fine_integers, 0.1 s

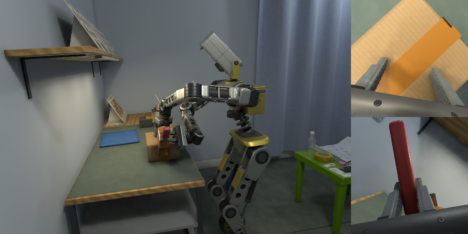R 499 225 200, 90 35 26, 0 -60 80, 22. L 487 -80 119, 21 -30 -93, -82 -57 0, 76. Base. Camera 598 1318 556, -14 -96 -23, -98 16 -6
49888,22543,19966,12937,10415,20766,2237,48678,-7989,11911,25909,-13602,4963,7610,0,0,0

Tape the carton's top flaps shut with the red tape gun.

50113,20292,22011,13550,9153,21787,0,48669,-7975,11135,25932,-13619,4856,7622,2,1,2
